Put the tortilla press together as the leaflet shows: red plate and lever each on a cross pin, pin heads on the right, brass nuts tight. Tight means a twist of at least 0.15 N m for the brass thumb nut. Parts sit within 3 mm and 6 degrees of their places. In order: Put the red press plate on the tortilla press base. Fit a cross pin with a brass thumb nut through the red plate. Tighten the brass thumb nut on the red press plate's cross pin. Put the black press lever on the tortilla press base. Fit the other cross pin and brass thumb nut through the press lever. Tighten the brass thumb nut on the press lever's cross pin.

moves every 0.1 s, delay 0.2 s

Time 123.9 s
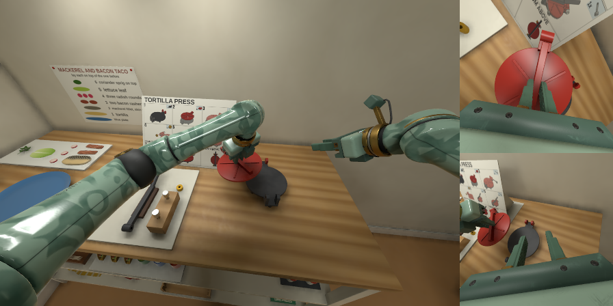C540 R568572345465562571590500544038e629556249 L513598355496595532586487549014e447564312 E511540

L542508499503525499500e524504493
L534511499503520498500e518504494
L524508499502513498500e512503495
L514503498502508499500e507501497
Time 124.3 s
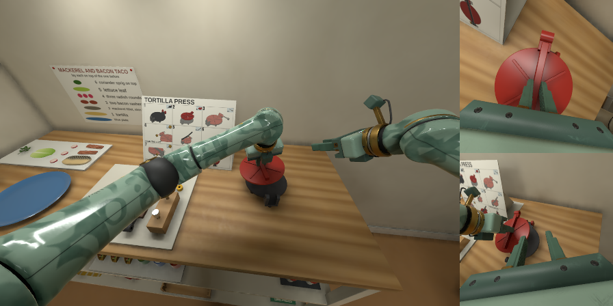C539 R568572345465562571590500544038e629556249 L533603356511593534598484510014e460568309 E511540

L506497498501504499500e502499499
Le500498500
L500493499
hold
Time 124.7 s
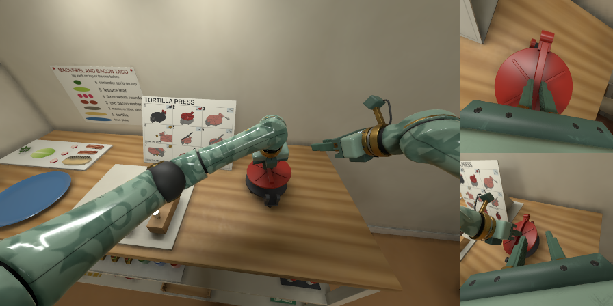C539 R568573345465562571590500544038e629557249 L538607356516593533599483499014e464569307 E511540

hold
hold
L499494498
hold
R499498497
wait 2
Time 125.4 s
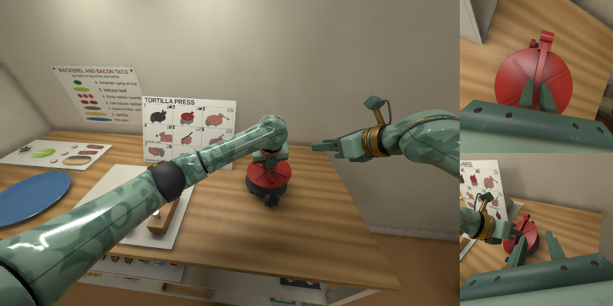C539 R568573345465562571590500544038e629557249 L538607356516593533599483499014e464569307 E511540

R499498498
hold
L500495498502500499500
L500498498
L500503497
L499505497
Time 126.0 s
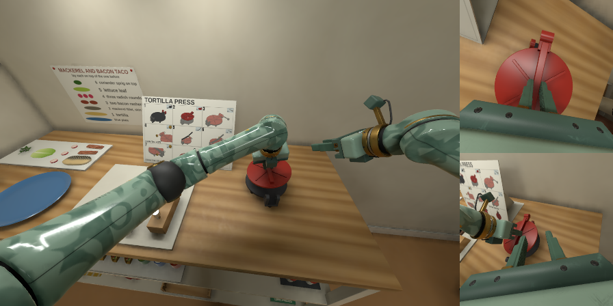C539 R568572344465562571590500544038e629556249 L539607356517593534598483499014e464569307 E511540

L499505498501500500500
L499504498
L500503498
L500501498
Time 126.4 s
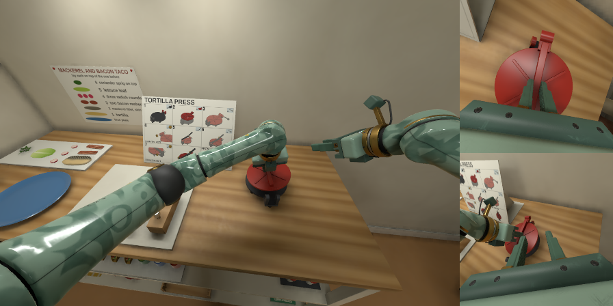C539 R568572344465562571590500544038e629556249 L538611356517592534598483499014e464571307 E511540

L499500498
L498498498501500500500
L497496499501500502500
L498495498501500505500
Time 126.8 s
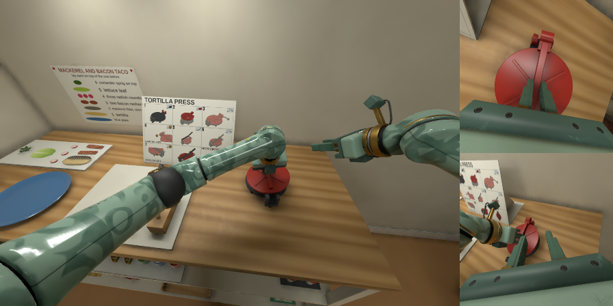C539 R568572344465562571590500544038e629556249 L539614355517592534598483499014e464573306 E511540

L500495498501500508500
L501496498501500510500
L501496499501500510500
L501497499
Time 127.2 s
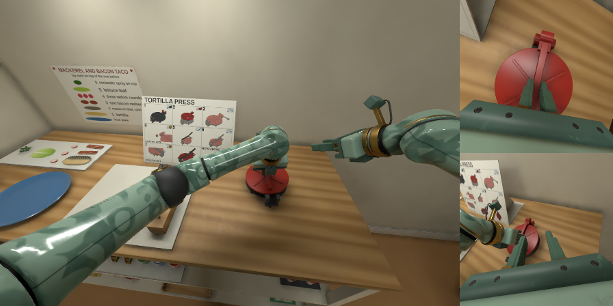C539 R568572344465562571590500544038e629556249 L538615355509593535600490499014e467571306 E511540

L500498498501500501500
L499502498
L500503499
L501502498
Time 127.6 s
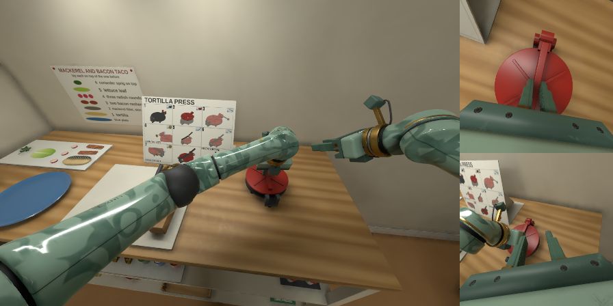C539 R568572344465562571590500544038e629556249 L538616355501594535600500499014e472569304 E511540

L501500498
L500498498
hold
L500496499
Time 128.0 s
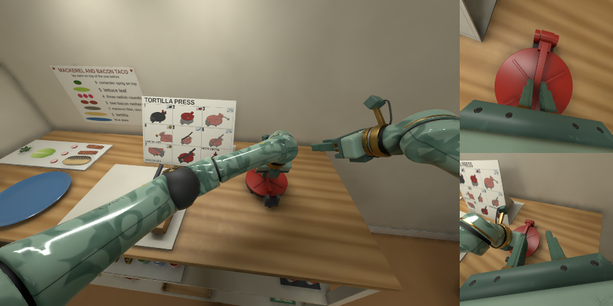C539 R568572344465562571590500544038e629556249 L539620355501594535600500499014e473570304 E511540

hold
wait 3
L500500499500500500524
hold
L499500499
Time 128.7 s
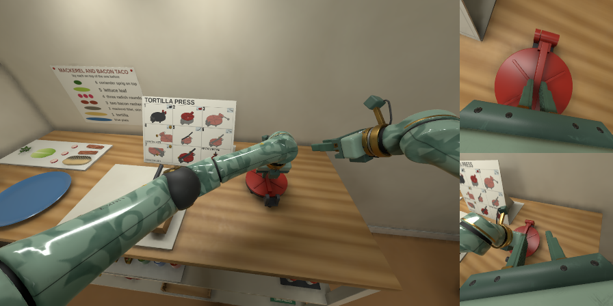C539 R568572344465561571590500544038e629556249 L539620355501594535600500499014e473570304 E511540

hold
hold
hold
hold
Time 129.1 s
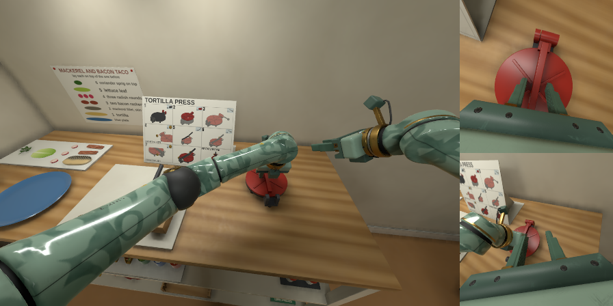C539 R568572344465561571590500544038e629557249 L539620356501594535600500499038e473570304 E511540

hold
L500497500504500500500
L500494499509500500500
L499489498516500500500
L498485498522500500500
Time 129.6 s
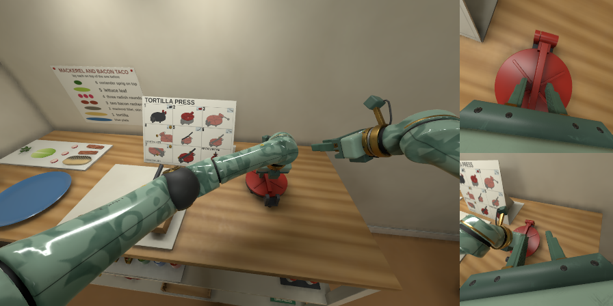C539 R568572344465561571590500544038e629556249 L539619356501592539600500499038e473570304 E511540

L493481496525500500500
L486479494523500500500
L474478493517499500500e470507506
L464477492511499500500
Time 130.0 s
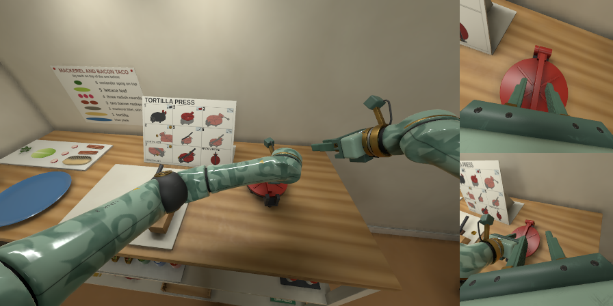C539 R568572344465561571590500544038e629556249 L537612354501575566600500498038e466575305 E511540

L459479492506500501500
L460482493503500501500
L470487495
L482492497501499501500
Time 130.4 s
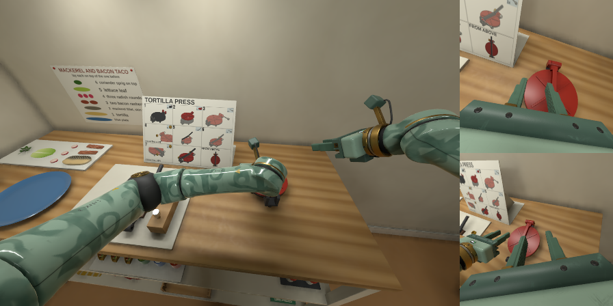C539 R568572344465561571590500544038e629556249 L522603351502564577600499498038e451578307 E511540

L492496499
L497499500
hold
hold
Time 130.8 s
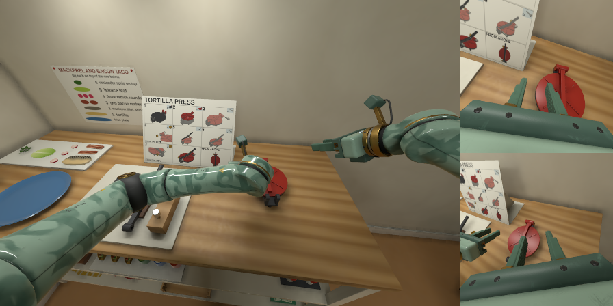C539 R568572344465561571590500544038e629556249 L515600350501563578600500499038e443578307 E511540

hold
B499501507
B497504520
B494507534
B492509547
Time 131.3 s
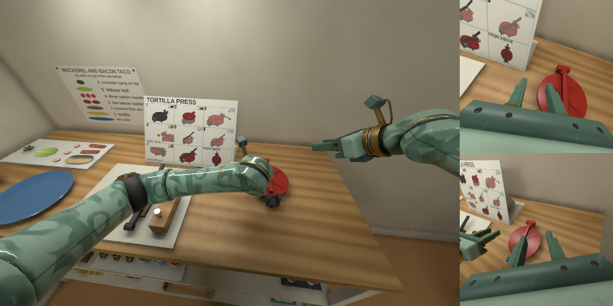C539 R568572344465561571590500544038e629556248 L515600350501563577600500499038e443578308 E511540

B490511558
B489512566
B488513571
B487514573
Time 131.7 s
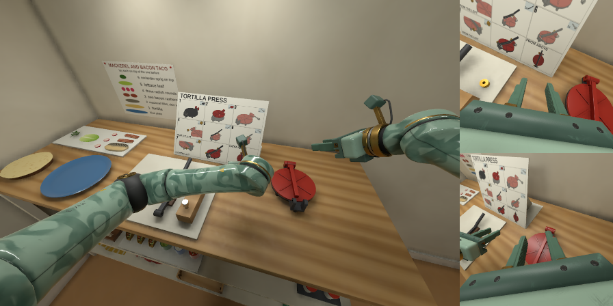C539 R568572344465561571590500544038e631556246 L515600350501563577600500499038e446578309 E511540

B488514571
B489513567
B490511560
B491510550
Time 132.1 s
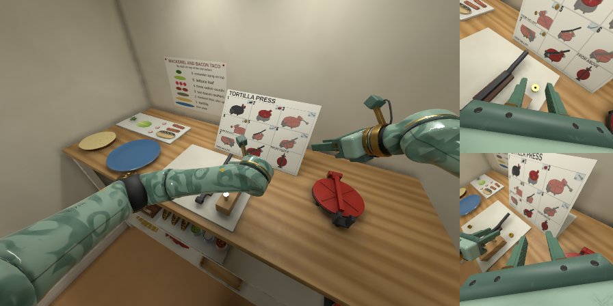C539 R568572344465561571590500544038e631556246 L515600350501563577600500499038e446579309 E511540

B493508539
B496505525
B499502511
hold
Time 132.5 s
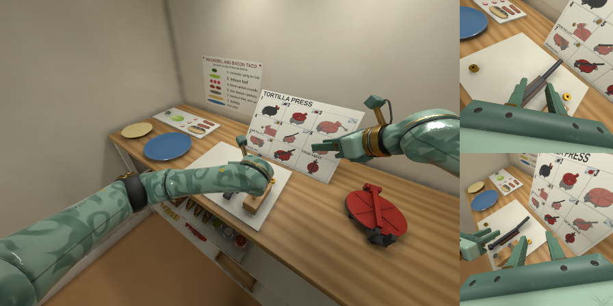C539 R568572344466562571590500544038e630556248 L515600350501563577600500499038e445578308 E511540

hold
hold
L499499499
hold
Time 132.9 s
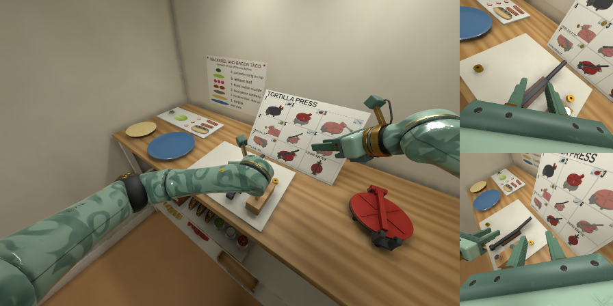C539 R568572344465561571590500544038e629556249 L515600350501563577600500499038e443578307 E511540

hold
L493499501501502500500
L484499503502505500500
L470500507503509499500
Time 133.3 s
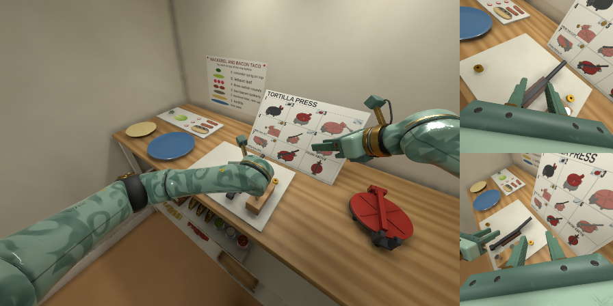C539 R568572344465561571590500544038e629556249 L514600350501563578600500498038e443579307 E511540

L458500509504513498500
L450499510505516498500
L447498510506517498500
L446499510506518498500
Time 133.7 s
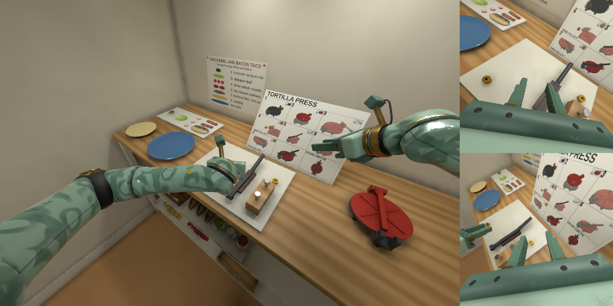C539 R568572344465561571590500544038e629556249 L500600353515559580599499483038e424575307 E511540

L447500510506517499500
L452503510505516499500
L460508510504514498500
L472517510503510499500
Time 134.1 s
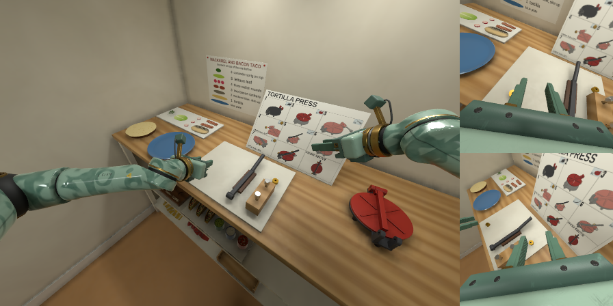C539 R568572344465561571590500544038e629556249 L477600358536551578591499459038e392565294 E511540

L485524509502505499500
L496527508501502499500
L502526507
L503520505
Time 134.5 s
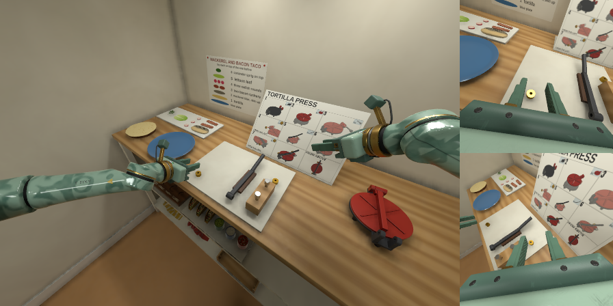C539 R568572344465561571590500544038e629556249 L467609362546548575585500447038e382561285 E511540

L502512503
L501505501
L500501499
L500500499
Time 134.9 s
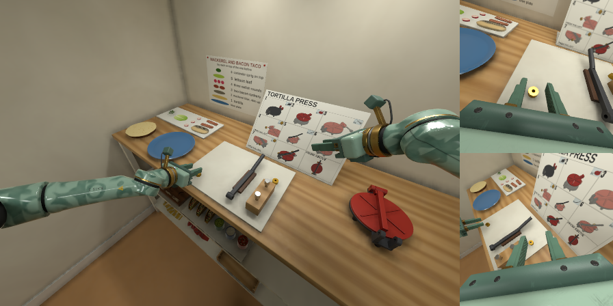C539 R568572344465561571590500544038e629556249 L468616364547547575585499447038e385566286 E511540

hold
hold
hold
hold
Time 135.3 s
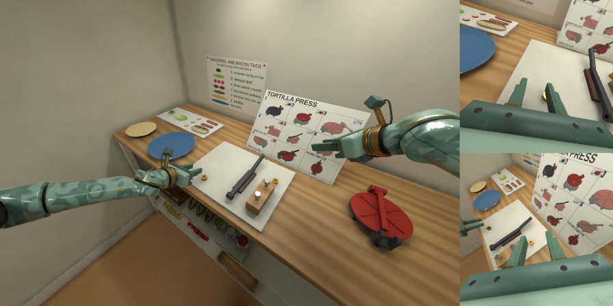C539 R568572344465561571590500544038e629556249 L468616364547547575585499447038e385567286 E511540

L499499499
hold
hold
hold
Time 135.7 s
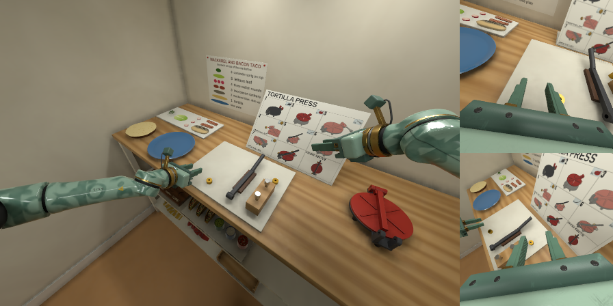C539 R568572344465561571590500544038e629556249 L468616364547547575585499447038e385567285 E511540

L498488497
L498476493
L504469485
L513469478
L523479475
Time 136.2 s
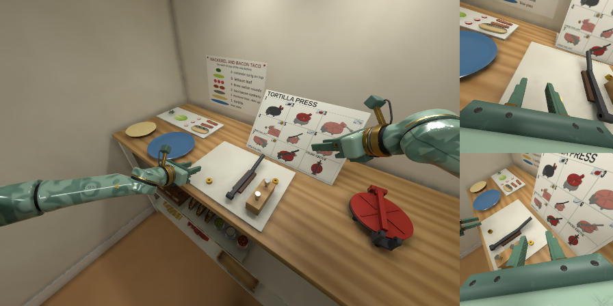C539 R568572344465561571590500544038e629556249 L467611363547547575585499447038e383564285 E511540

L528493477500501500500
L523511487
L514523498
L507527504
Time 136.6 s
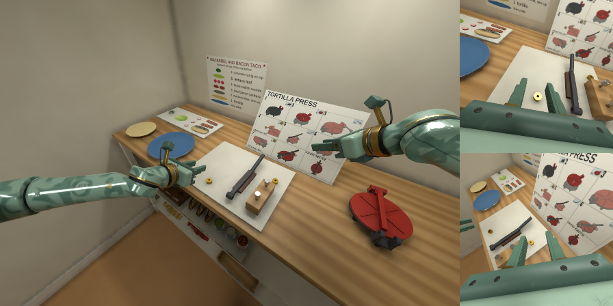C539 R568572344465561571590500544038e629556249 L476603353547548574585499447038e383563286 E511540

L504525505
L503519504
L502511502
L500505501
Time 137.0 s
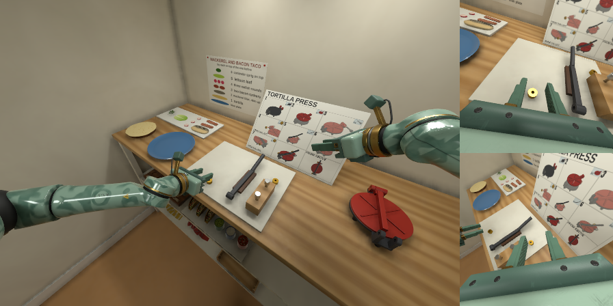C539 R568572344465561571590500544038e629556249 L480613354547547574585499447038e388570288 E511540

hold
hold
L500499499
hold
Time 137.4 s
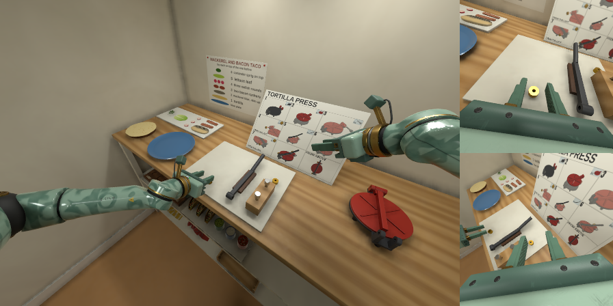C539 R568572344465561571590500544038e629556249 L481617354547547574585499447038e389572288 E511540

hold
L501505501e503500503
L502512503
L503515504
L503515503500500501500
L501511503
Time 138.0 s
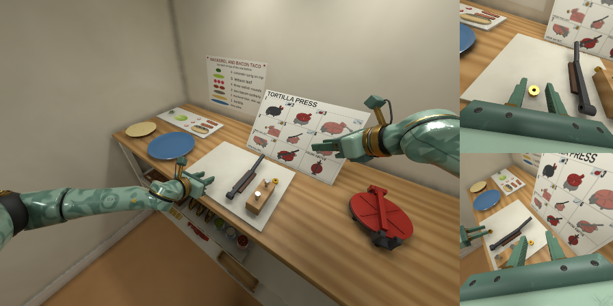C539 R568572344465561571590500544038e629556249 L481619355547547574585499447038e390572289 E511540

L501507502
hold
L500501500
L499500499500499500462
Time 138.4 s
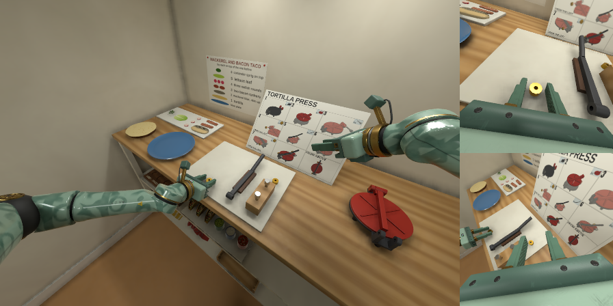C539 R568572344465561571590500544038e629556249 L482624356547548574585500447038e392575289 E511540

hold
hold
L500500500
hold
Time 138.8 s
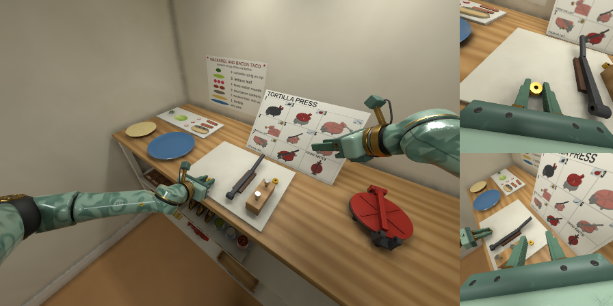C539 R568572344465561571590500544038e629556249 L482625356546548575585500447024e393575289 E511540

hold
L500495500
L500489500
L500480499
L500471499
L501461500
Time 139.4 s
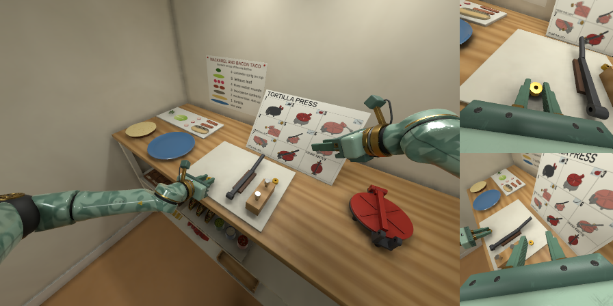C539 R568572344465561571590500544038e629556249 L482623356546548575585500447024e392574289 E511540

L501455500
L500451500
R500500499500501500500 L498451501499499500500
R500501496500504500500 L490453506496496499500
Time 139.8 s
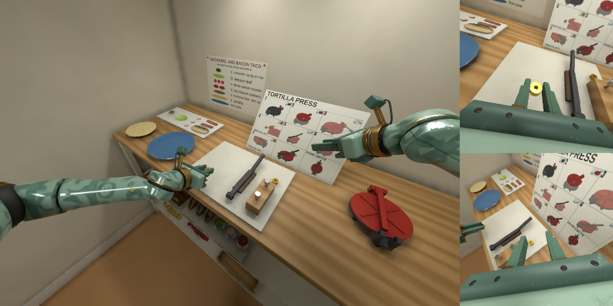C539 R568572344465561571590500544038e629556249 L482607356546548575585500447024e390567291 E511540

R501502492499507500500 L480457512493492499500
R502503489499511499500 L468461520489487499500
R503504486499515499500 L458465526486482499500
R503505485499517500500 L454467528484481499500
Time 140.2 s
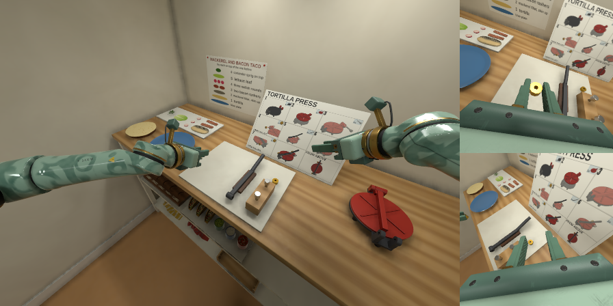C539 R568573343469562572592500539038e629556248 L478587359542552575588497453024e387555292 E511540

R503505484499517500500 L454467527484481499500
R502506484499517500500 L454467527484481499500
R500506484499516500500 L456468526484481499500
R493508485498514500500 L462472522486483499500
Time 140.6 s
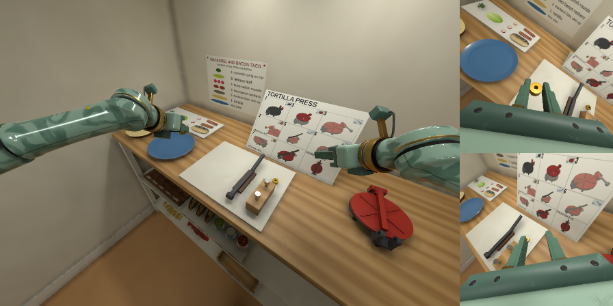C539 R570575336488563577599500516038e630556248 L459572371523568570597487480024e386544293 E511540

R483509487499511499500 L469477518489486500500
R470512489499508499500 L478484513492490500500
R459516491499505500500 L486490508495494500500e508490506
R449519493 L493495504498497500500e504493503
